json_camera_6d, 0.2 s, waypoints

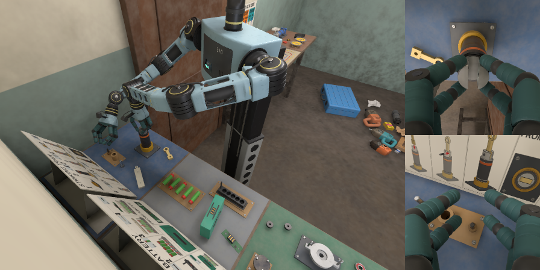R -480 32 987, -22 97 -13, -96 -20 19, 28, tips 19 -22 131, 19 22 131, -19 23 131, -19 -22 131. L -288 -31 992, -3 72 69, -81 -42 40, 14, tips 19 16 130, 19 -14 130, -19 -14 130, -19 16 130. Base. Camera 1675, 2 -72 -69
{"right": {"position": [-0.480, 0.032, 0.987], "rotation": [-0.154, -0.167, -0.974, -0.962, -0.198, 0.186], "gripper": 0.028, "thumb": [0.019, -0.022, 0.131], "index": [0.019, 0.022, 0.131], "middle": [-0.019, 0.023, 0.131], "ring": [-0.019, -0.022, 0.131]}, "left": {"position": [-0.288, -0.031, 0.992], "rotation": [-0.581, 0.554, -0.597, -0.814, -0.417, 0.404], "gripper": 0.014, "thumb": [0.019, 0.016, 0.130], "index": [0.019, -0.014, 0.130], "middle": [-0.019, -0.014, 0.130], "ring": [-0.019, 0.016, 0.130]}, "base": [0.000, 0.000, 0.000]}

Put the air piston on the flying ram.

{"right": {"position": [-0.480, 0.032, 0.987], "rotation": [-0.154, -0.166, -0.974, -0.962, -0.199, 0.185], "gripper": 0.027, "thumb": [0.019, -0.022, 0.131], "index": [0.019, 0.022, 0.131], "middle": [-0.019, 0.023, 0.131], "ring": [-0.019, -0.023, 0.131]}, "left": {"position": [-0.288, -0.030, 0.993], "rotation": [-0.581, 0.555, -0.596, -0.814, -0.417, 0.405], "gripper": 0.016, "thumb": [0.019, 0.018, 0.130], "index": [0.019, -0.017, 0.130], "middle": [-0.019, -0.016, 0.130], "ring": [-0.019, 0.018, 0.130]}, "base": [0.000, 0.000, 0.000]}
